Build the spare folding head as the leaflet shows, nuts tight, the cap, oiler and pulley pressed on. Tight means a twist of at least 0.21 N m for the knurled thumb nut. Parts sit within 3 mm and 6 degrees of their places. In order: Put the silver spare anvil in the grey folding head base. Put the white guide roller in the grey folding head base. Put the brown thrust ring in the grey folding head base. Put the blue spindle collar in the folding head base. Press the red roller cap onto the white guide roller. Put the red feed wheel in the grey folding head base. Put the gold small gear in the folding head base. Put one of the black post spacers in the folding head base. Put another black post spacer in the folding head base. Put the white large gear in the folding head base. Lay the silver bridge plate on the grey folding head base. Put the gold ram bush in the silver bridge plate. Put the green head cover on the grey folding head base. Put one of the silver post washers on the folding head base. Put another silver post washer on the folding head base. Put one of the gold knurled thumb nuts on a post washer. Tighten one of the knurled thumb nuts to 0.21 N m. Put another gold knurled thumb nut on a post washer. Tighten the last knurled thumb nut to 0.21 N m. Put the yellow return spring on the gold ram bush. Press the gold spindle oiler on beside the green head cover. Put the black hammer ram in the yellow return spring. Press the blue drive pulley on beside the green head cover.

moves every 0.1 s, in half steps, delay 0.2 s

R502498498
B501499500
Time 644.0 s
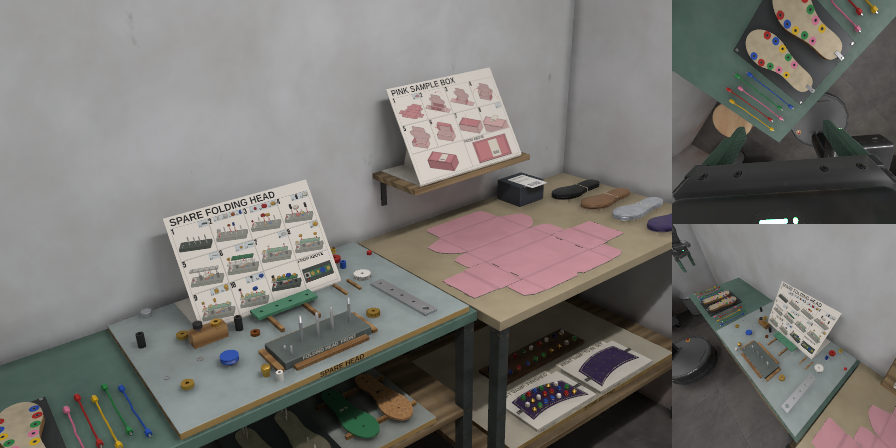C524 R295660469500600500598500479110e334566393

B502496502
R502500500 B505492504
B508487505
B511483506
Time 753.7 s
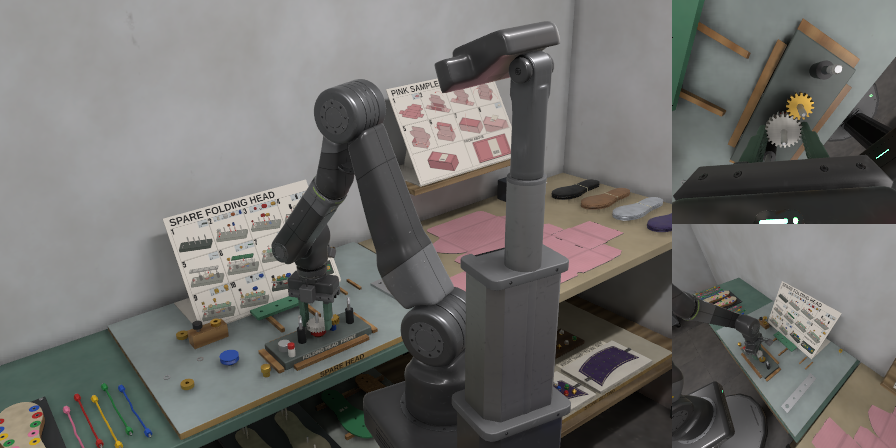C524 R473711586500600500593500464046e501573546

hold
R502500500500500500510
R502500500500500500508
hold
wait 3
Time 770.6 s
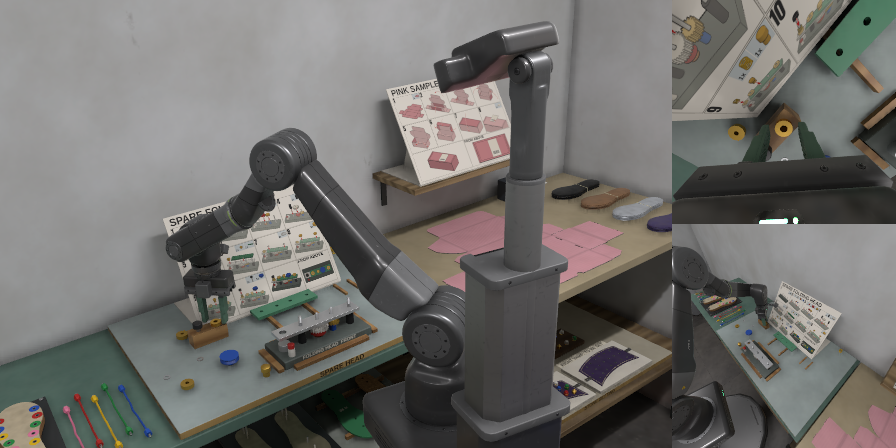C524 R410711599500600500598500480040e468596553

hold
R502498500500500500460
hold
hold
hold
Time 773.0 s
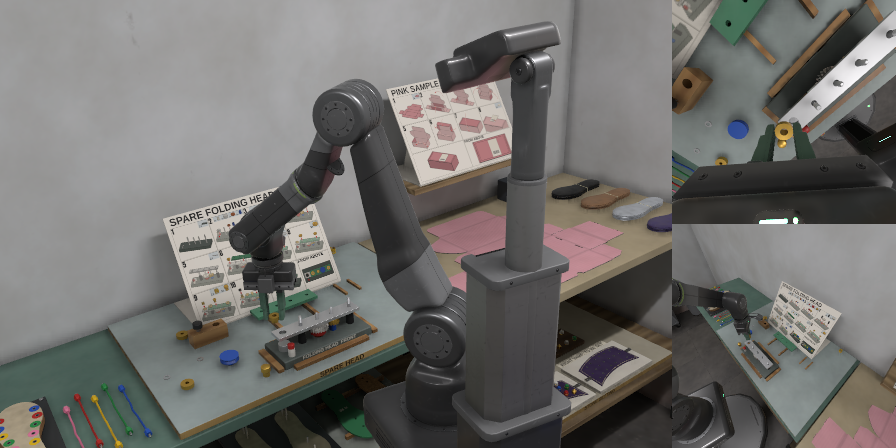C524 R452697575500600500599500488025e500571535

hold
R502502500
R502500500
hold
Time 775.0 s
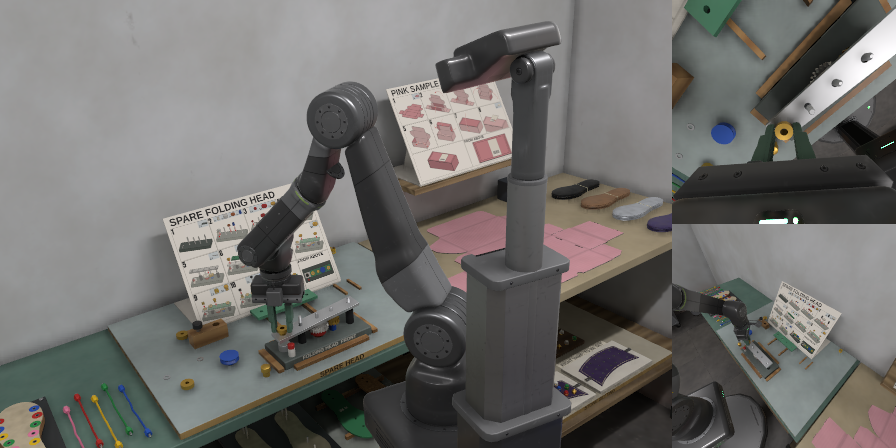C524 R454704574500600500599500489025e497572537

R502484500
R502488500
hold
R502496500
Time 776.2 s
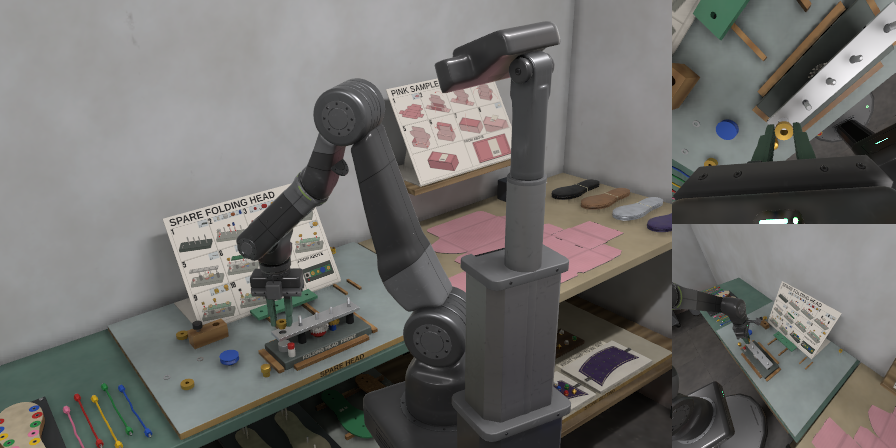C524 R454700574500600500599500489025e500571535

R502518502
R502514500
R502512498
R502510500
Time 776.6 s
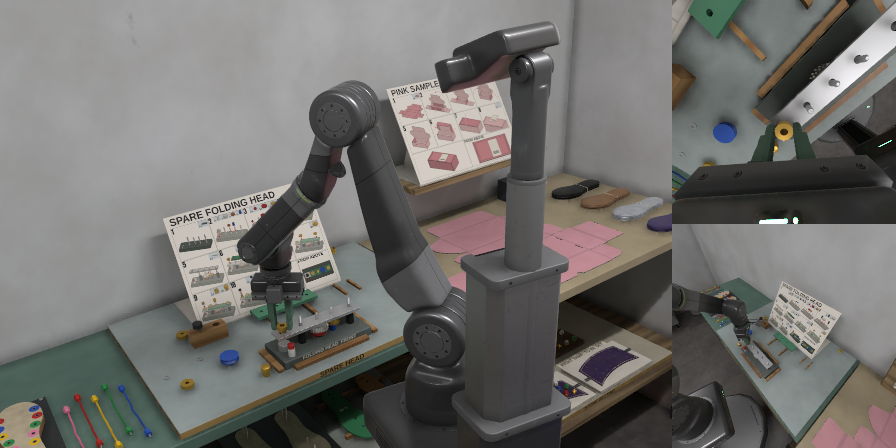C524 R454703574500600500599500489025e498572536

hold
R502500500
hold
hold
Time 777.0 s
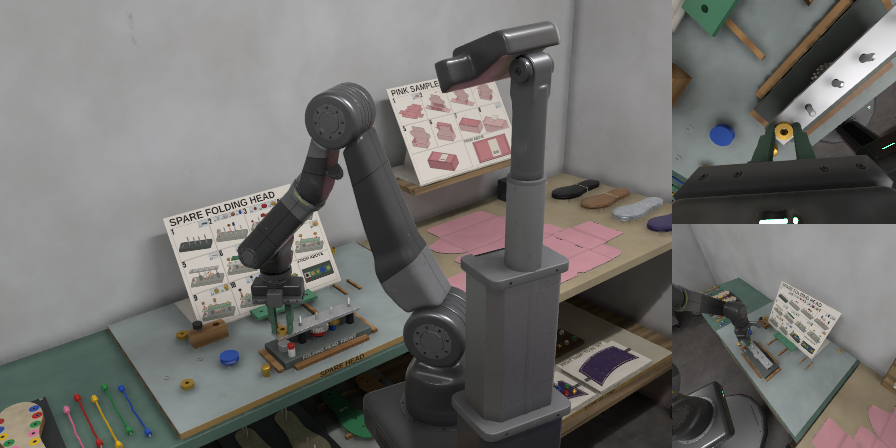C524 R454705574500600500599500489025e496573537

R502500500500500500510
R502500500500500500508
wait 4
R500486502500502500500
R501462510500508500500
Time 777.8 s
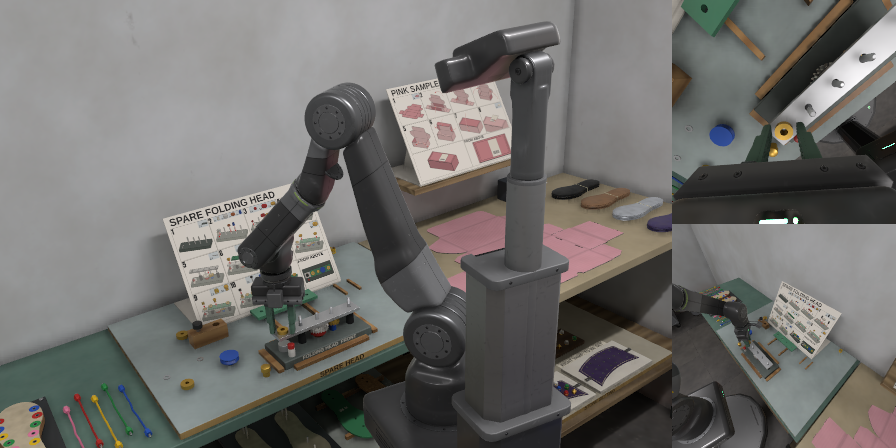C524 R454705574500600500599500489035e496573537

R500450530500518500500
R498456561500528500500
R496472581500534500519
R495488585500536500500
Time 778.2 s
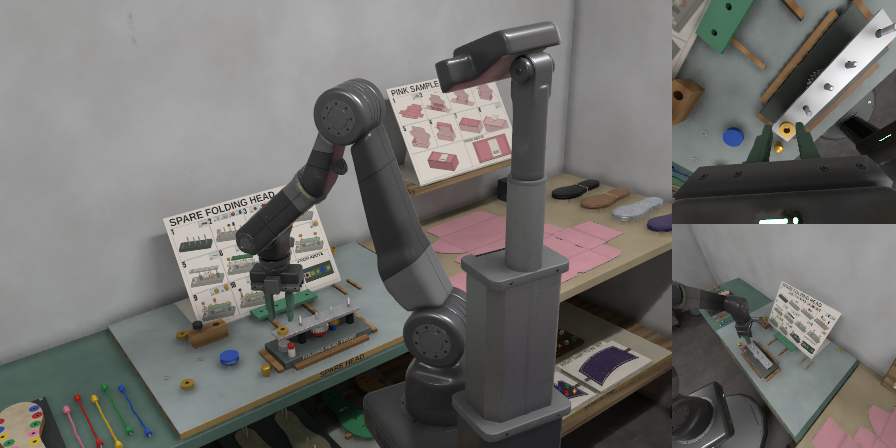C524 R454698579500600500598500479033e500571537

R494500581500534500500
R496508579500534500500
R496512577502536500500
R496516577502536500500
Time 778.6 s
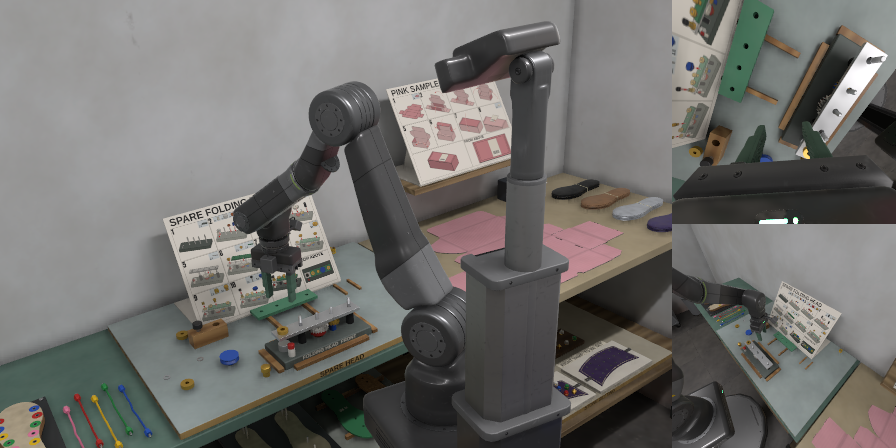C524 R452696598500600499589500454052e498574545

R495522575502534500500
R496530577500534500500
R495536571500532502500
R498540561502530502500
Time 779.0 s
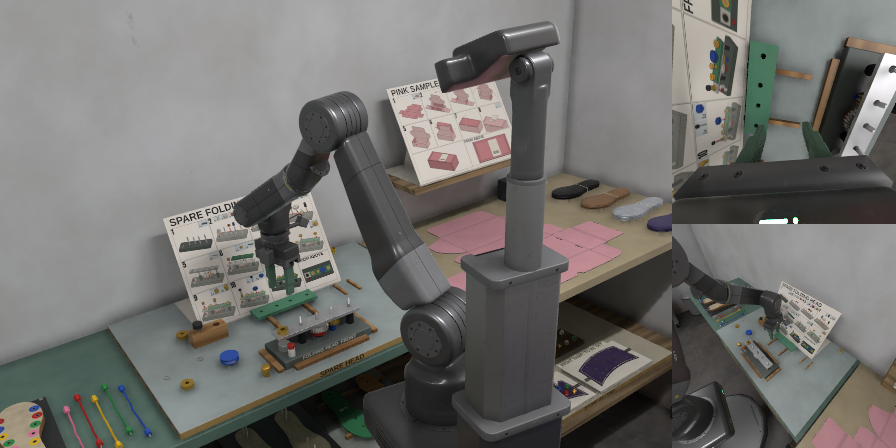C524 R451700615501600500573499432052e492580556

R499538542502522500500
R499530524502514500500
R499518510
R502508502500504500500
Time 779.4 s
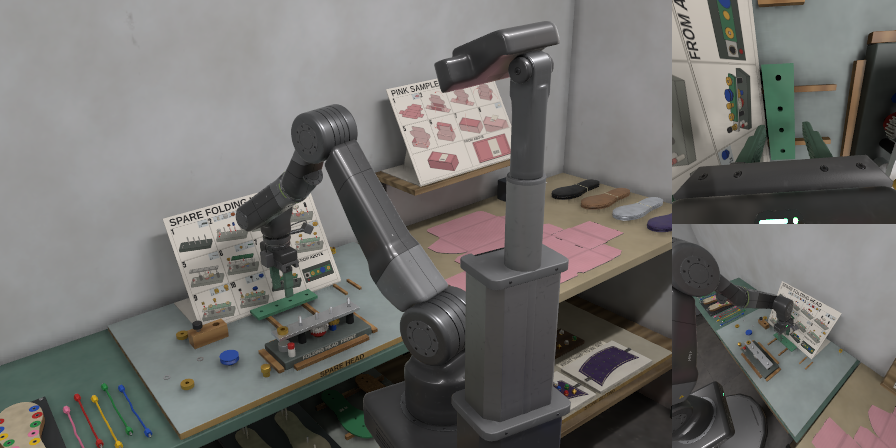C524 R450709627500600500558499419052e487589567

hold
R502500498
hold
hold
hold
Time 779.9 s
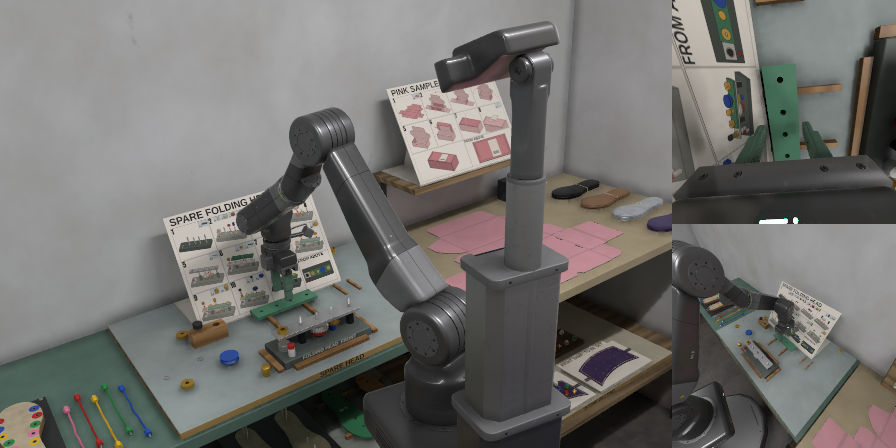C524 R449711628500600500556500417052e486591569

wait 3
R502512500
R502526500
R502528500
R502524500
R502516498
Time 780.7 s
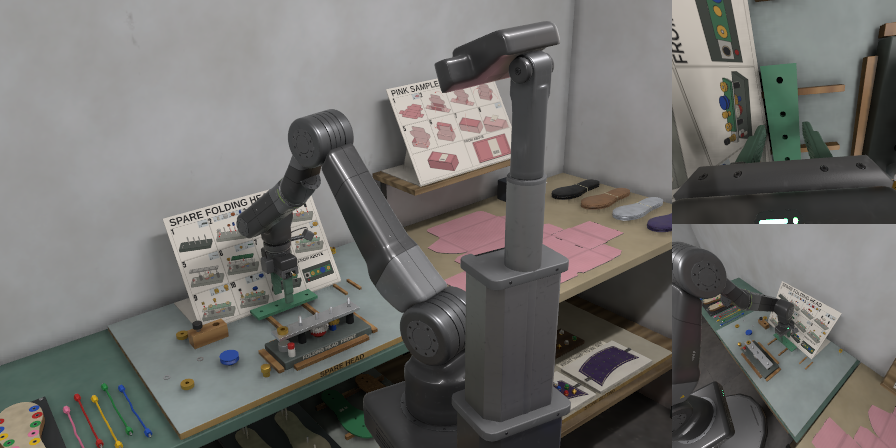C524 R449714628500600500556500417052e485592570

R502508498
hold
hold
R502500500500500500460
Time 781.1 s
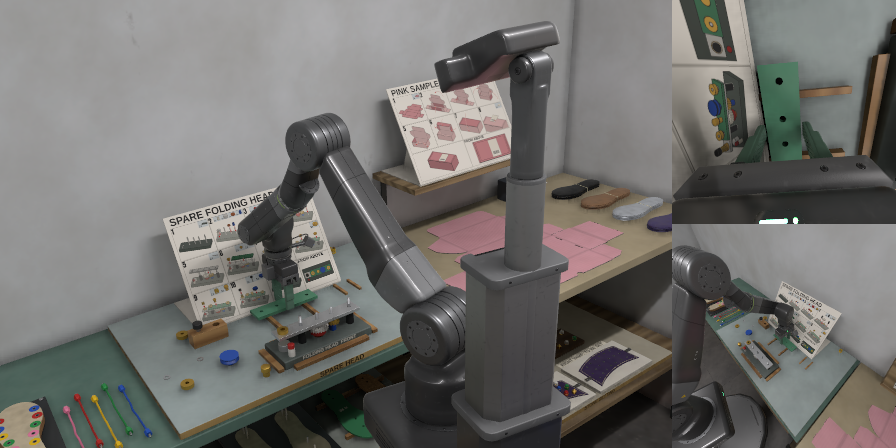C524 R449718628500600500556500417051e483594572

R502500500500500500460
R502500500500500500460
R502500500500500500460
R502500500500500500490
R502500500500500500490
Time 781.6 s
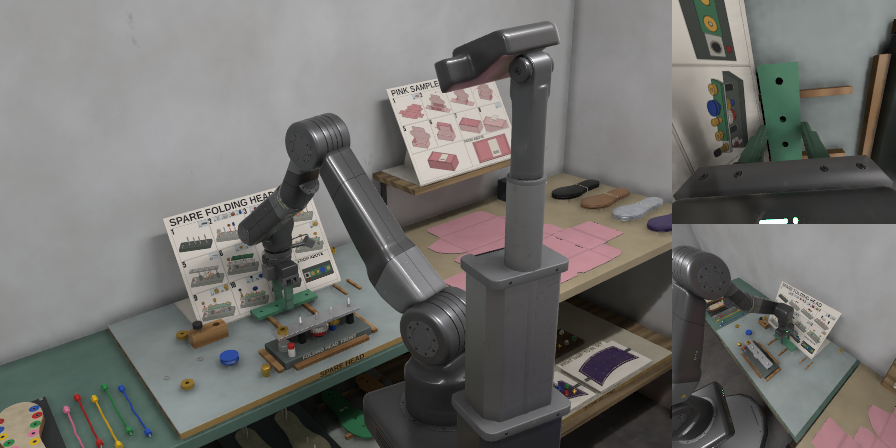C524 R449718628500600500556500417047e483594572

R502500500500500500490
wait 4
R507480491
R514458480
R527442460
R541440444
R547444438
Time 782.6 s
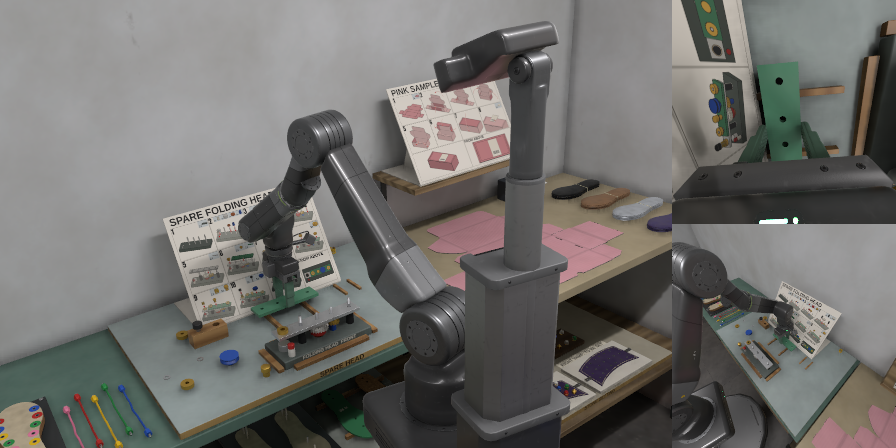C524 R451714626500600500556500417047e486591569

R548448436
R550450433
R552454433
R554460431
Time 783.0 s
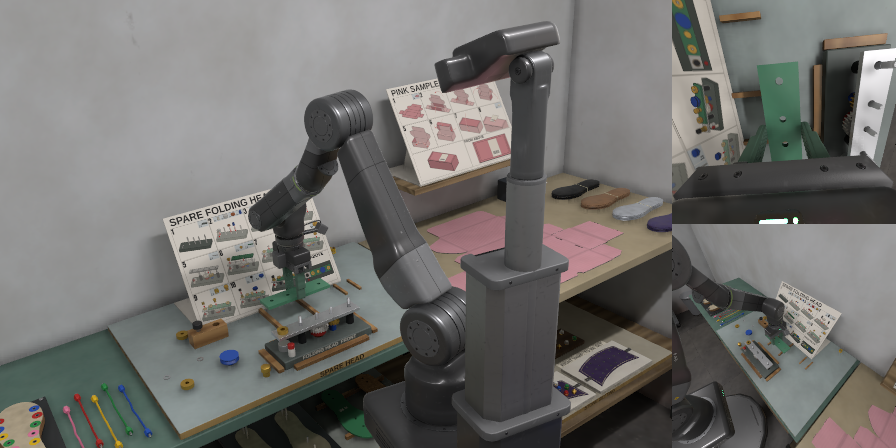C524 R460702613500600500556500417047e496579557

R554466431
R549480437
R540496449
R524506465
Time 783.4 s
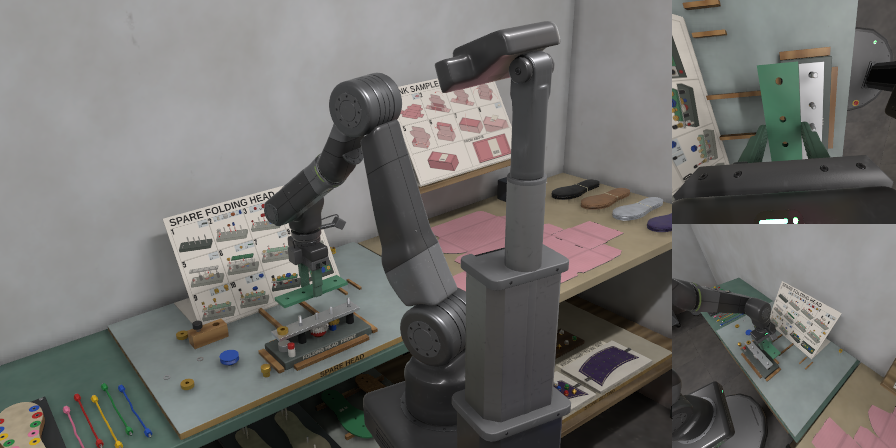C524 R472693598500600500556500417047e509570543

R512510480
R505508493
R504506498
hold
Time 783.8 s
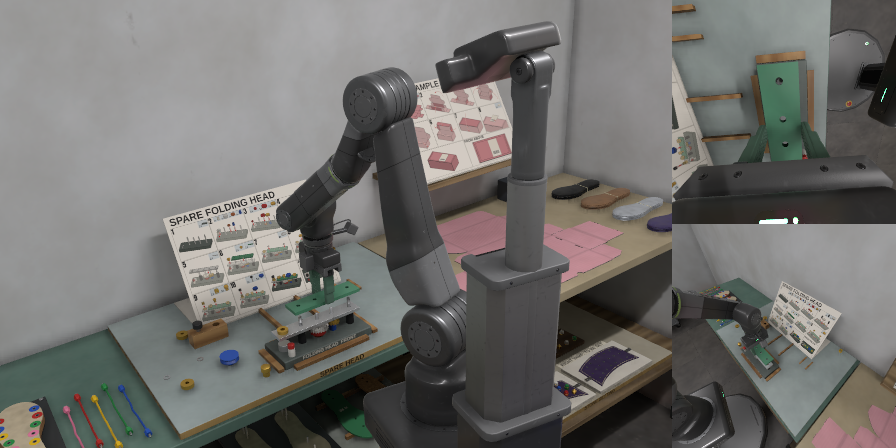C524 R478694590500600500556500417047e514568538

hold
hold
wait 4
R500510500
R500520500
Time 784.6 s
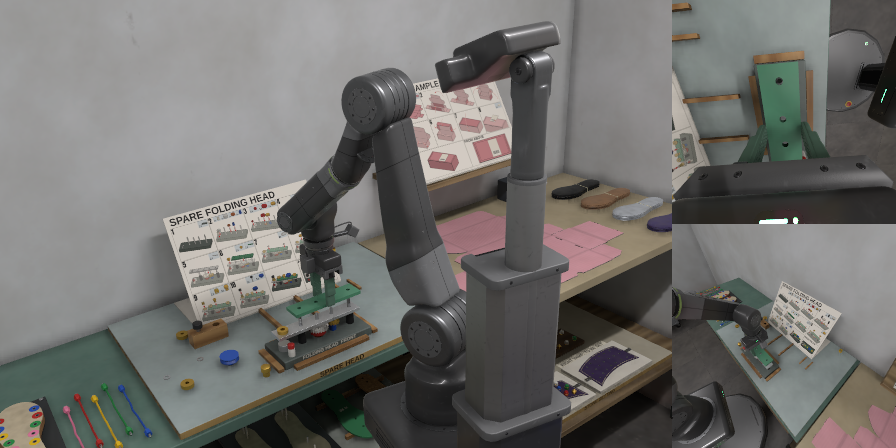C524 R478695590500600500556500417047e513568539

R502518500
R502510498
R502504498
hold
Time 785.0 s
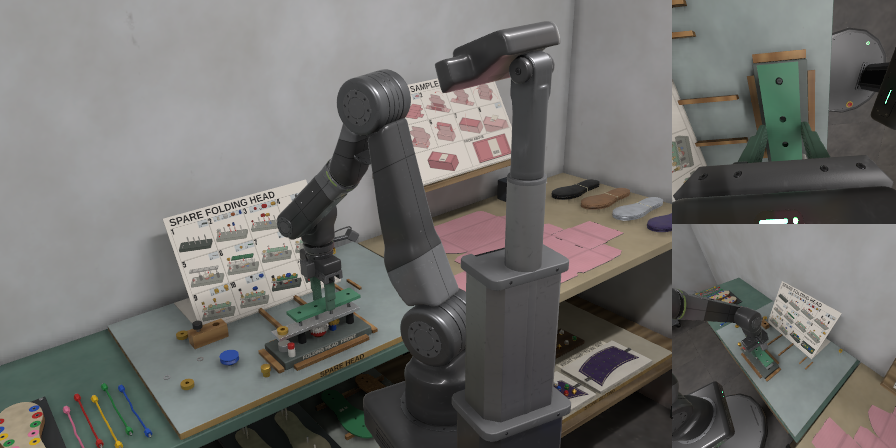C524 R478698590500600500556500417047e511569541

hold
R502510500
R502520500
R500518500
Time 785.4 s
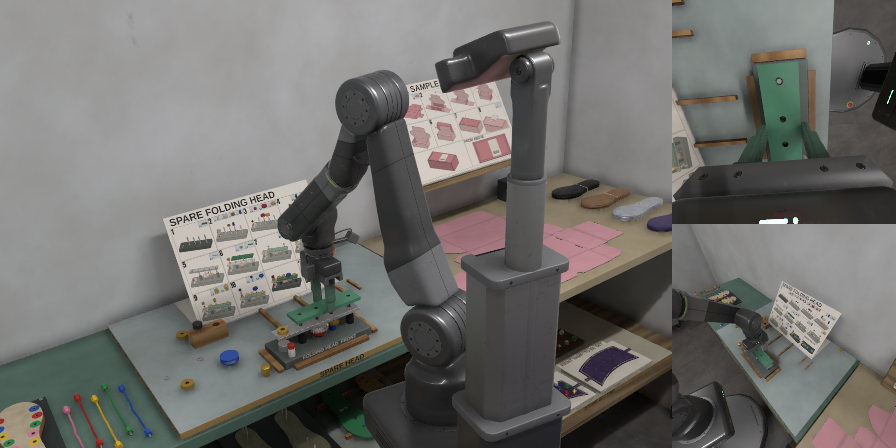C524 R478699590500600500556500417047e511569541

R500510498
R502504498
R502500500
hold
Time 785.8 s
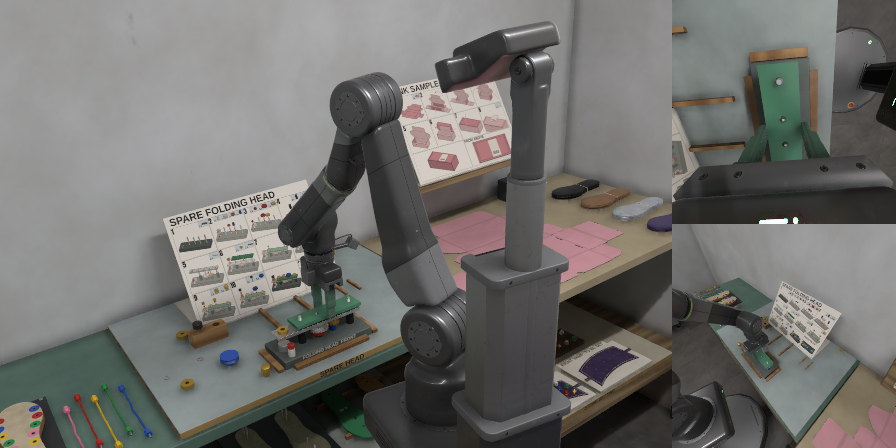C524 R478703590500600500556500417047e508570543

hold
R502504500
R502508500
hold
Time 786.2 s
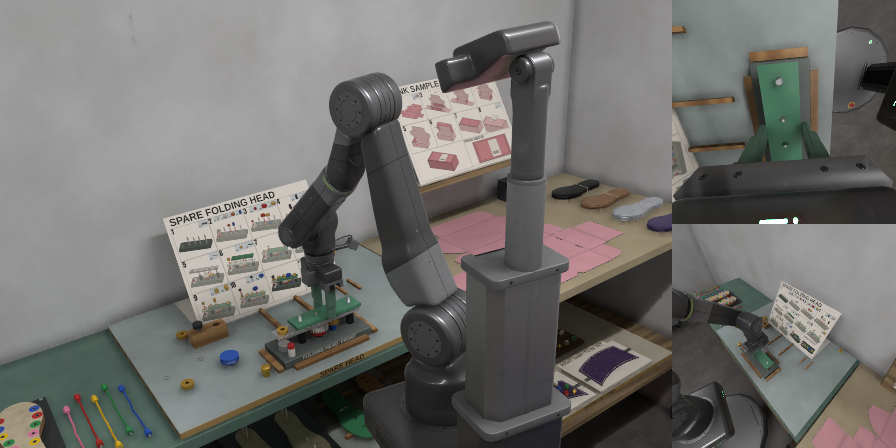C524 R478704590500600500556500417047e507571544

hold
R502500498500500500510
R502500498500500500508
hold
hold
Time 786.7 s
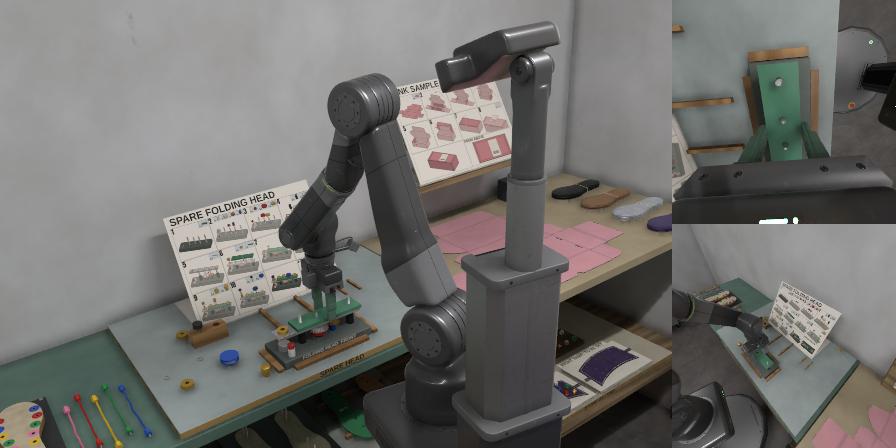C524 R478705590500600500556500417047e507571544

R500500500
hold
R500496498
R491476495500494500500
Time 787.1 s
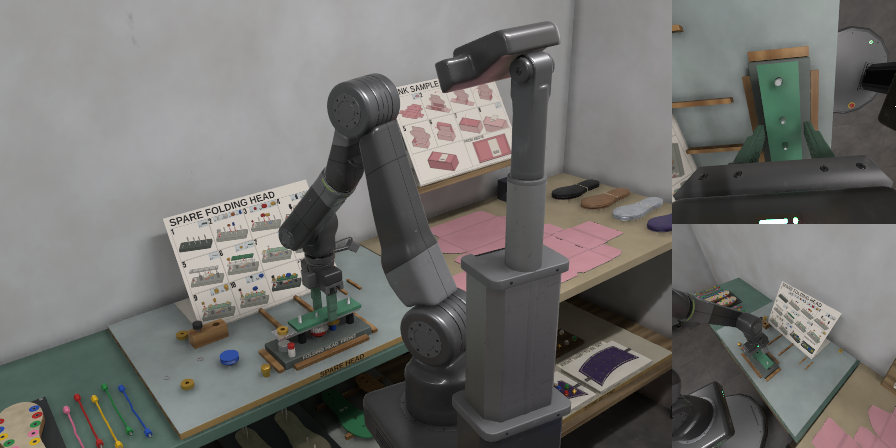C524 R478705590500600500556500417055e507571544

R477458491500488500500
R447462482500480502500
R420476472500472500475
R405490467500468500500
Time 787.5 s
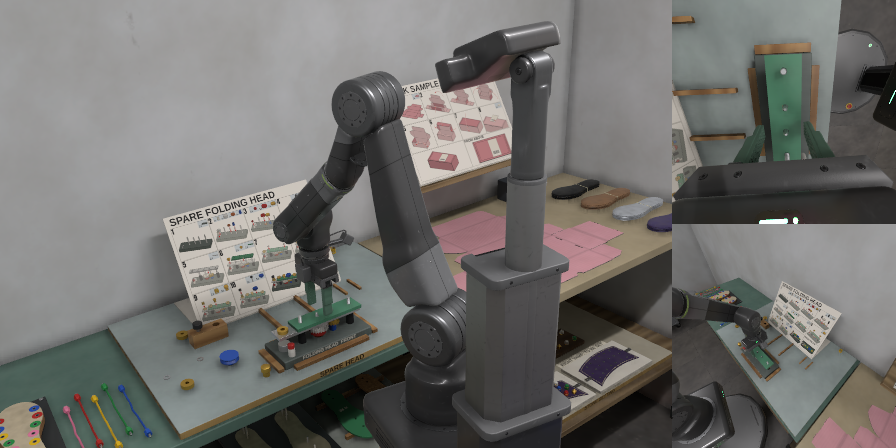C524 R474699588500600500561500421055e509569541

R403500466500466500500
R407506467500466500500
R409508469498466502500
R411510469498466502500
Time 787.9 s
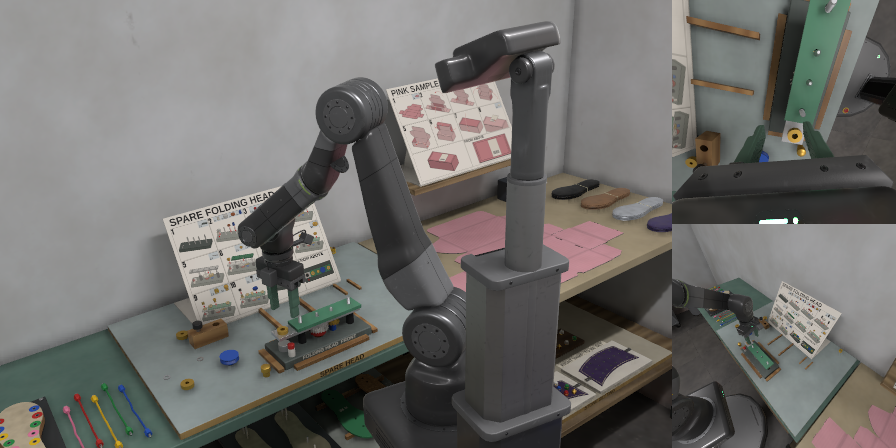C524 R453697581501600501579500438042e501571538

R411512469500464502500
R413512468500464502500
R414514470500466500500
R414516470500466500500
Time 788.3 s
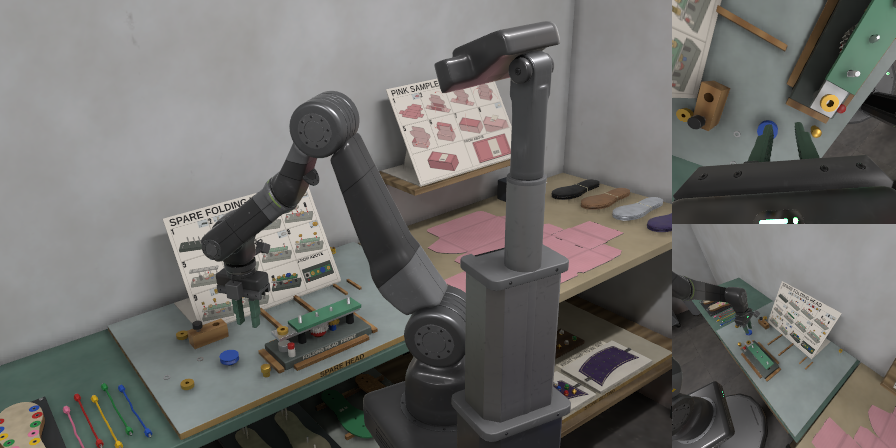C524 R430700573500600500594500465030e486578536

R412516471498464502500
R410518471498464502500
R409522469500466502500
R411528469500468502500
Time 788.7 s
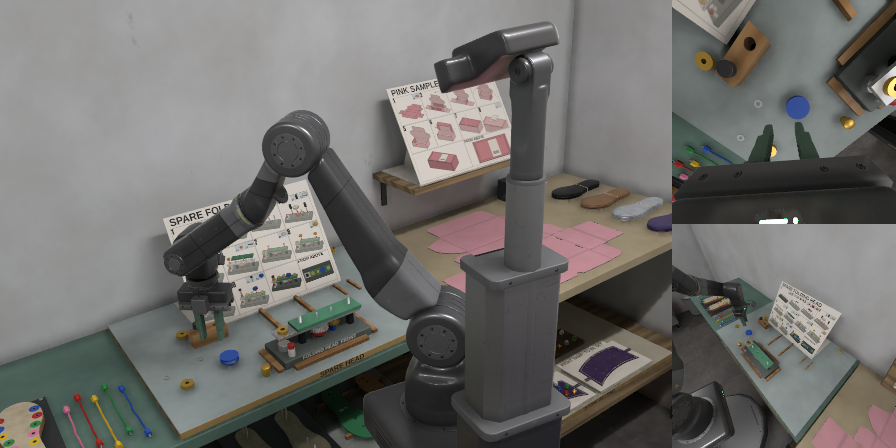C524 R413704567500600500599500488030e476583535

R416530472500470500500
R433532480500476500500
R454532486500484502500
R479524493500490502500
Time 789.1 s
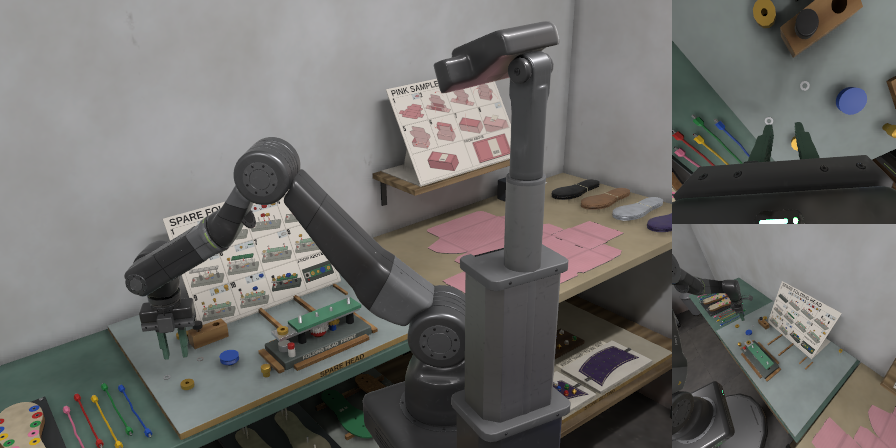C524 R392711560501600500599499514030e460597532

R494516497500494502500
hold
hold
R502498500
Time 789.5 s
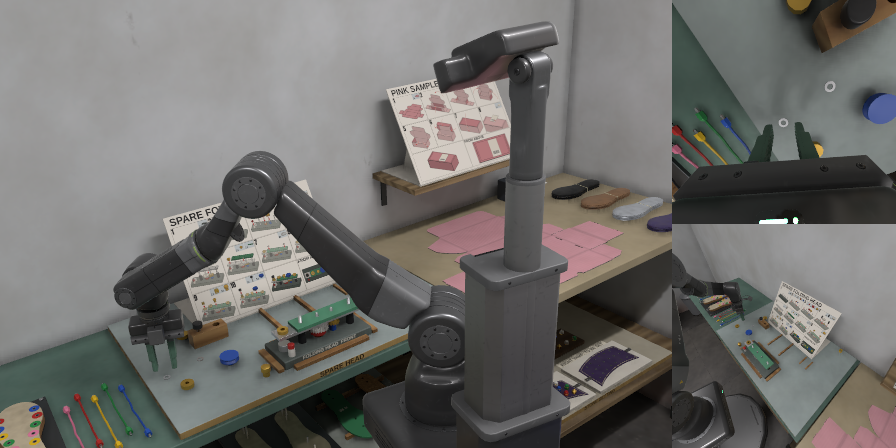C524 R388716559500600500598500520030e457600532

hold
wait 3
R502516500
R502534500
R500532500
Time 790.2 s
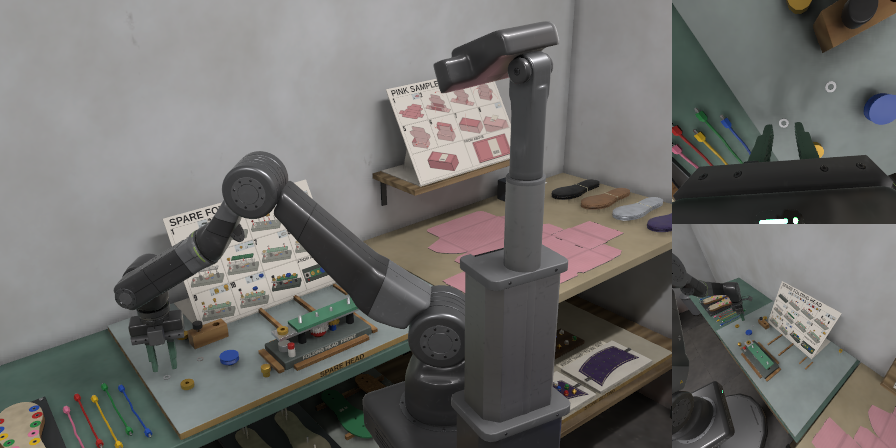C524 R388716559500600500598500519030e457600532

R502518500
R502506498
hold
hold
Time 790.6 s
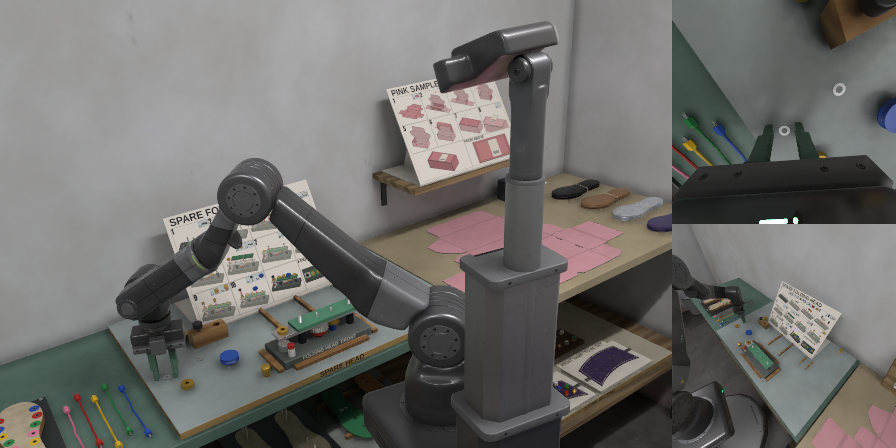C524 R388722560500600500598500519030e454604532

R502502500500500500482
hold
hold
hold
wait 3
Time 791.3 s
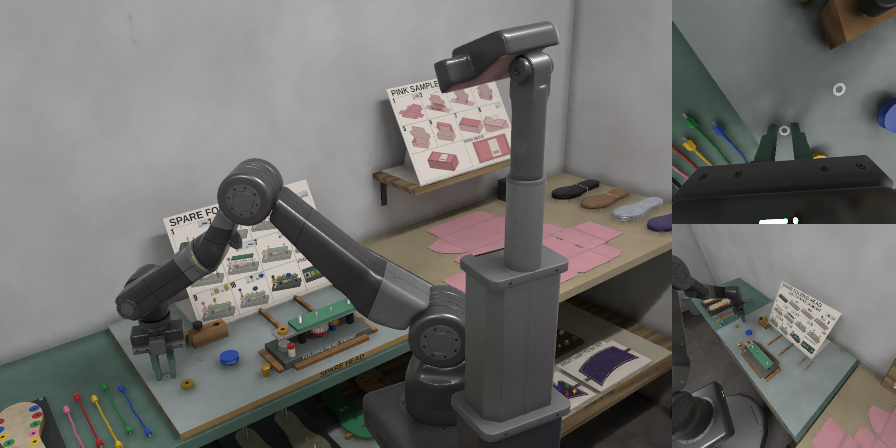C524 R388722560500600500598500519014e454604532

hold
R516480502
R533456506
R558444513500498500500
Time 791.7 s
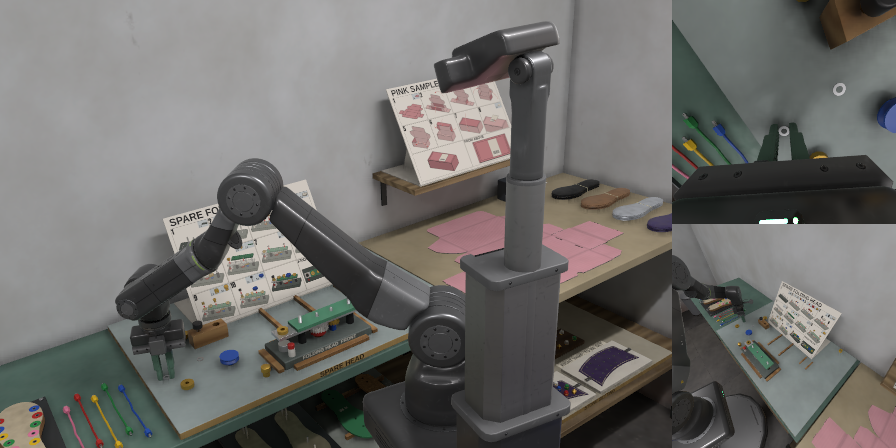C524 R388722560500600500598500519014e455602532

R579446520
R590450523
R594454525500498500500
R594458525
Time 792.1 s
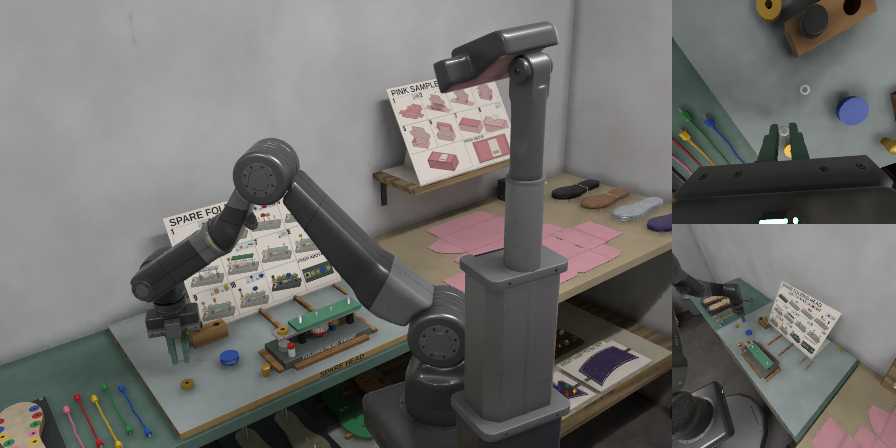C524 R400712563500600500598500520014e464593533

R594462525
R596464524500498500500
R596466524
R598468524500498498500
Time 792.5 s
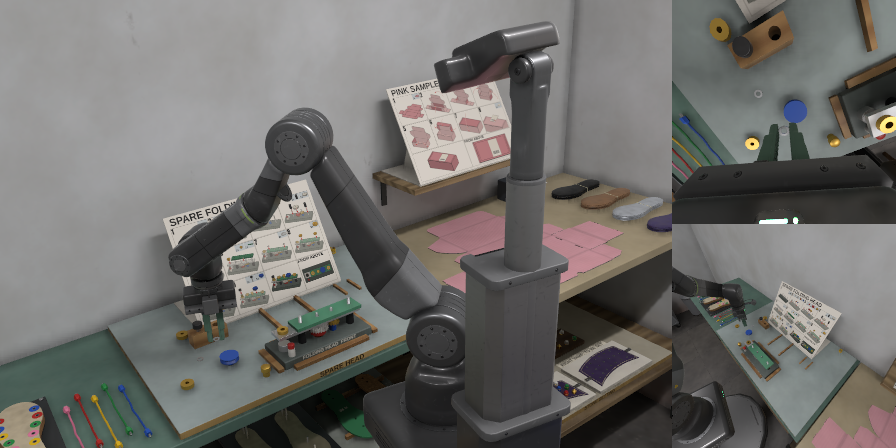C524 R420703568500600500598500521014e480581535

R598470526
R598474528
R598480526500498500500
R590492523
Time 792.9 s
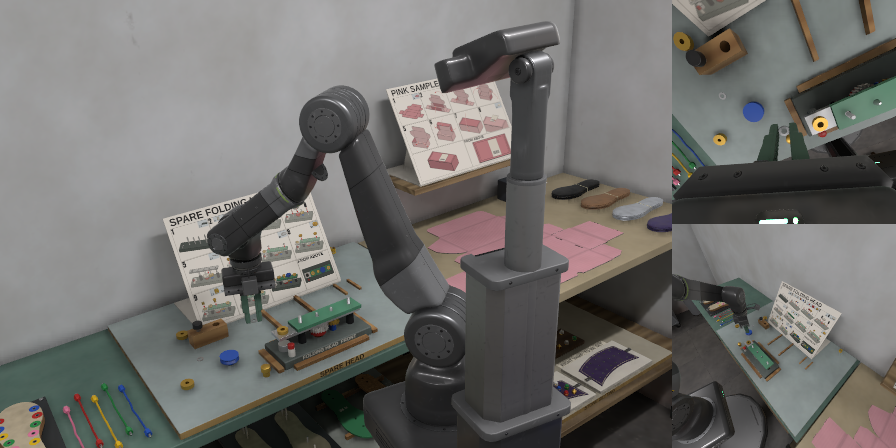C524 R441696574500600500597500523014e496573535

R575502519
R550510514
R527512507
R512510502
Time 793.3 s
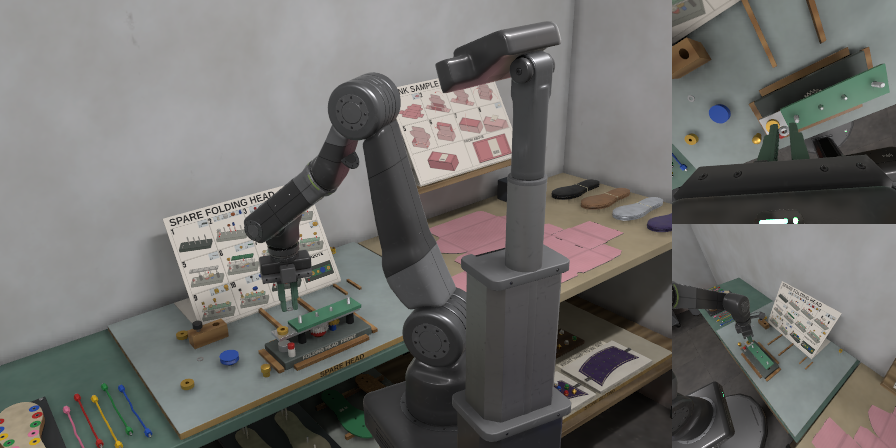C524 R461694580499600500597501524014e508569535

R504506501
hold
R500500500
hold
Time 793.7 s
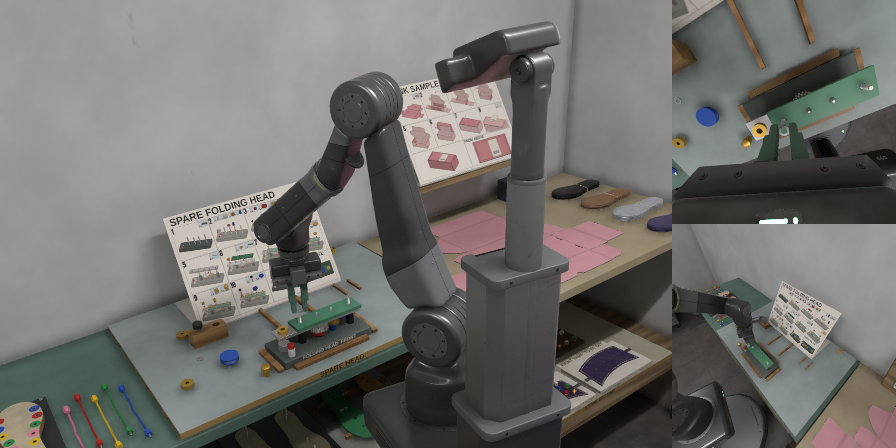C524 R464696581500600500597500524014e508569536

hold
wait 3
R502510500
R500520500
R500520502
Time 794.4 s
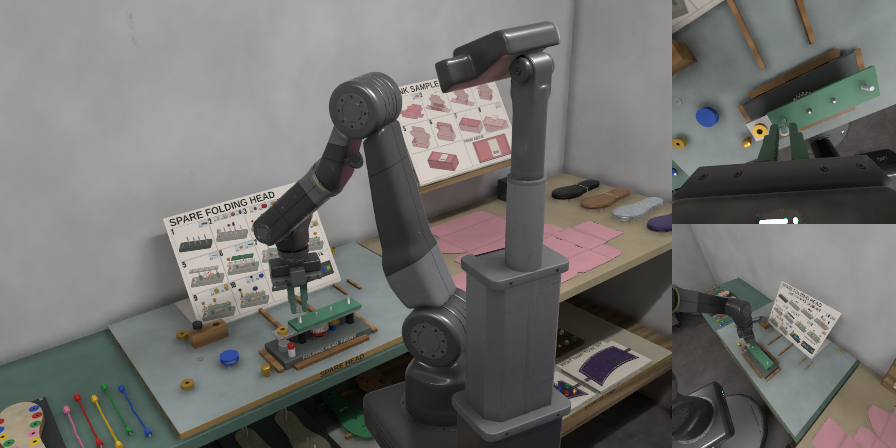C524 R464696581500600500597500524014e508569536

R502512500
R502504500
hold
R502500500
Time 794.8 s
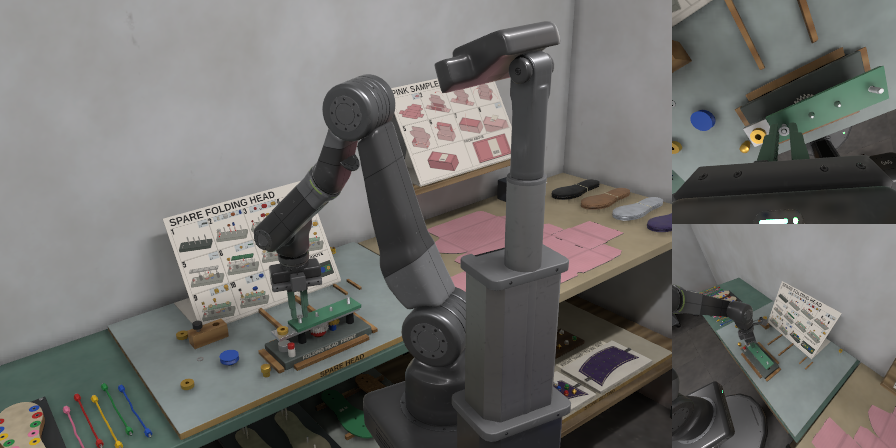C524 R464700581500600500597500524014e505570538

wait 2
R502508500
R502518500
R502518500
R502510498
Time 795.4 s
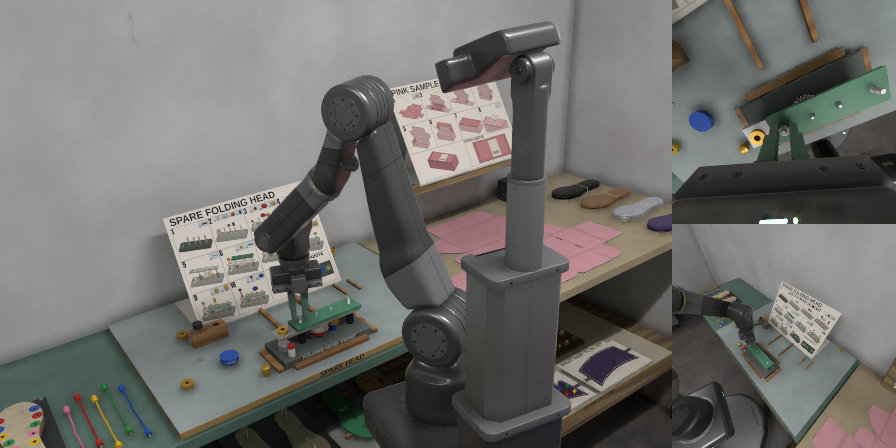C524 R464701581500600500597500524014e504570538

R502504498
hold
hold
R502500500500500500509
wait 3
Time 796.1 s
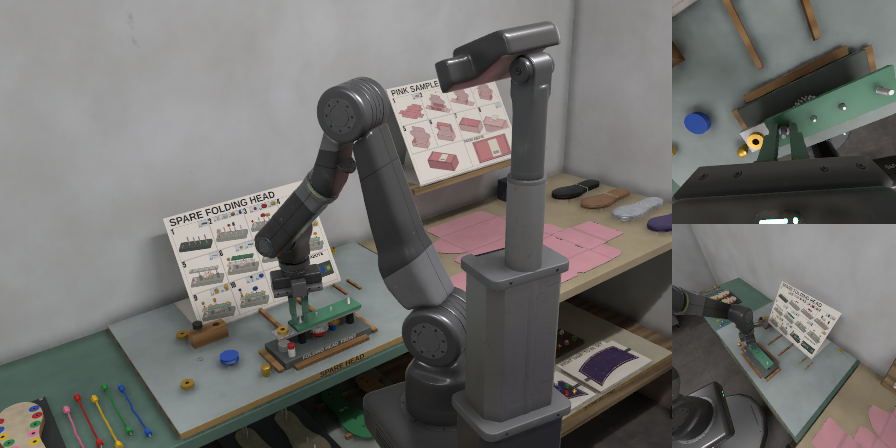C524 R464703581500600500597500524014e502571539

hold
hold
R496488500500498500500
R486468500500496500500
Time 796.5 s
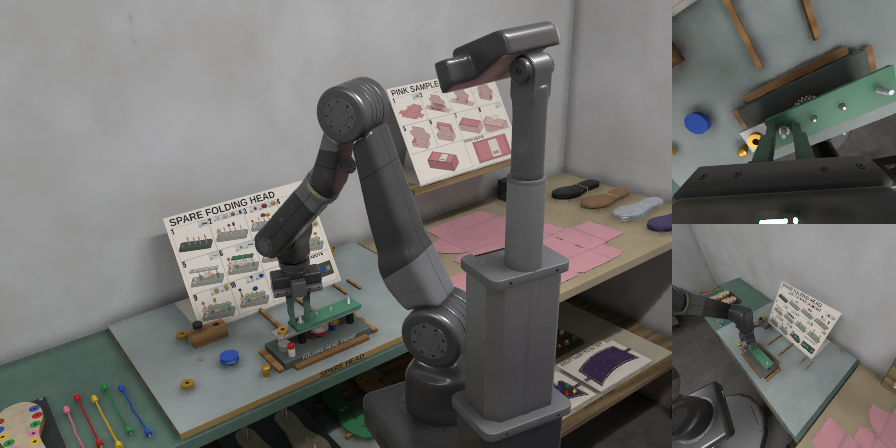C524 R464703581500600500597500524023e502571539

R464462499500492500500
R431476495500488500500
R408496491500486500507
R402510490500486500500
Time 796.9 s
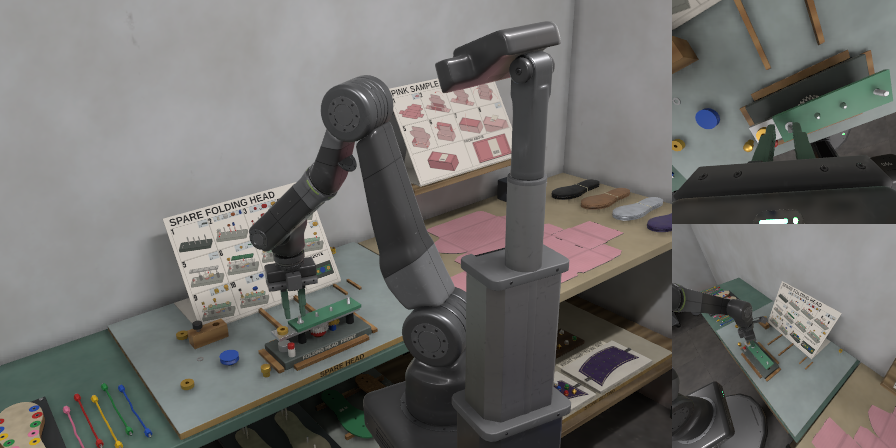C524 R460698581500600500596500527023e504570538

R404518490500484500500
R406524490500484502500
R408528489500484502500
R408528489500484502500
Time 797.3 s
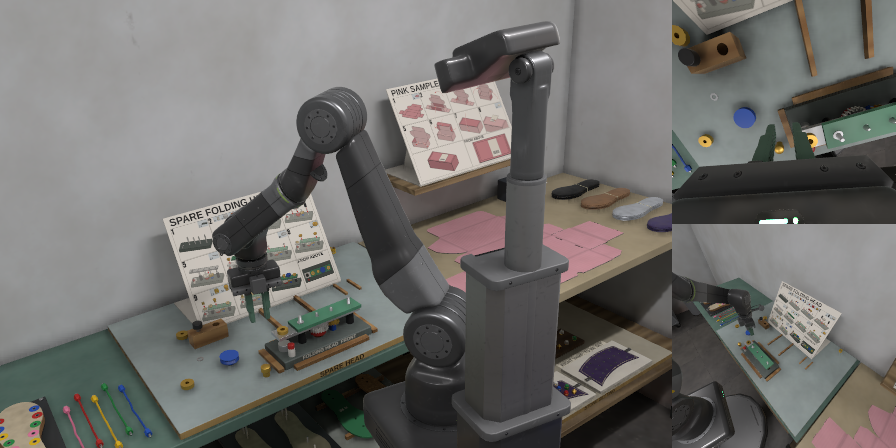C524 R439700579501600500593499538027e491576538

R410530491500484500500
R412534493500486500500
R425536497500488502500
R445534499500490502500
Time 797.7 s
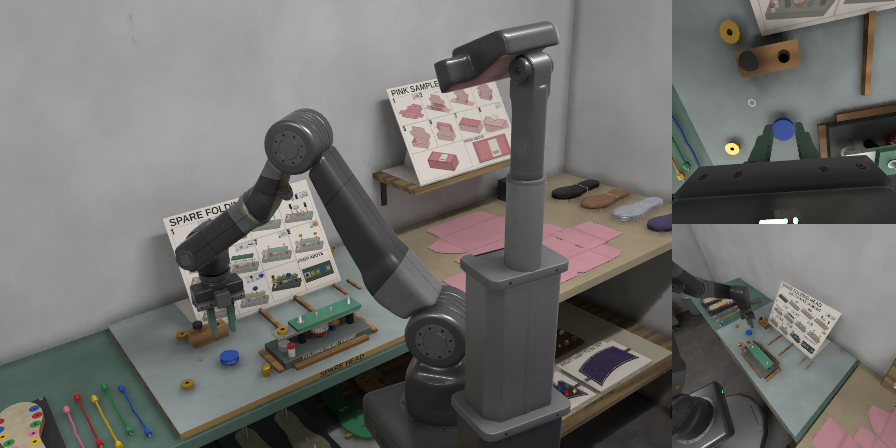C524 R415707576501600500587499550030e471588540

R470528500
R488520500500498502500
R498510498500498502500
hold
